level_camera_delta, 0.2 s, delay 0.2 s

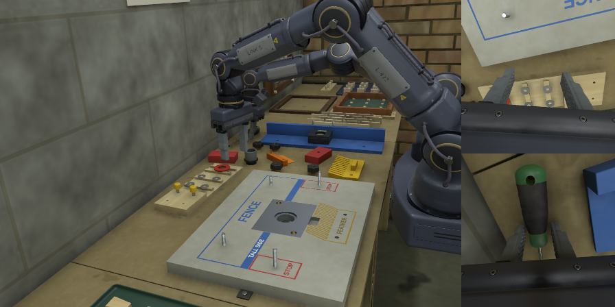R 30 484 1485, -14 99 10, 79 17 -59, 35. L -13 372 1009, 0 100 0, -66 0 -75, 64. Base. Camera 503, -2 35 94, 100 6 0

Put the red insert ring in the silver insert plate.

R514449494500507500540 L484525552504500505500 B500500500
